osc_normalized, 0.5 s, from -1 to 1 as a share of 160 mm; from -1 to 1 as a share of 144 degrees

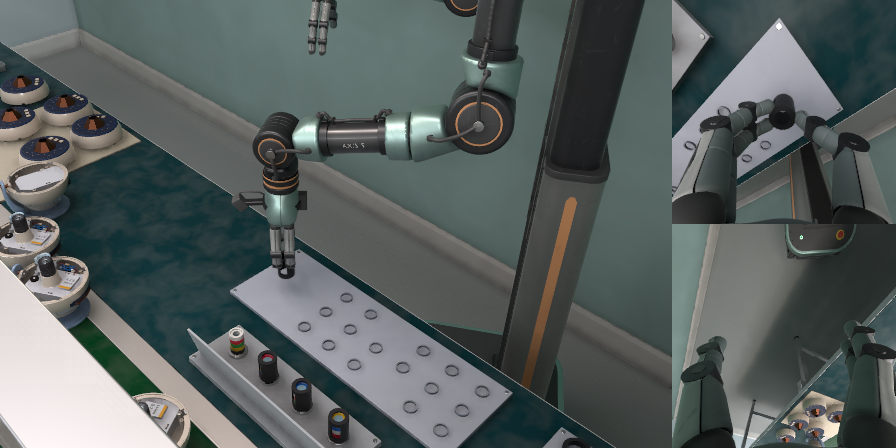R 432 -238 265, 0 0 -100, 0 100 0, 126, tips 0 -75 146, 12 74 147, -12 74 147. L 373 297 78, 0 -1 -100, 24 -97 0, 21, tips 0 20 144, 12 -18 146, -12 -19 146. Base. Camera 61 1229 893, 18 -77 -61, -97 -23 1

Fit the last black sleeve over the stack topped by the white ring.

[0.000, 0.005, 0.001, 0.000, 0.000, 0.000, -1.00, 0.000, 0.000, 0.000, 0.000, 0.000, 0.000, 0.000, 0.000, 0.000, 0.149, 0.802, 0.150, 0.003, 0.000, 0.368, 0.89, 0.000, 0.000, 0.000, 0.000, 0.000, 0.000, 0.000, 0.000, 0.000, 0.000, 0.000, 0.000]
